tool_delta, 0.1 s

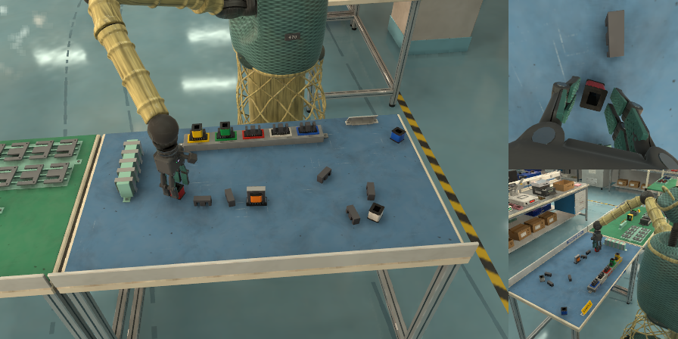R -289 983 942, -1 100 0, -40 -1 -92, 54. Base. Camera 1027, -3 70 71, 100 4 0

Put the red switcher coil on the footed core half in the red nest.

R500500503500500500500 B500500500
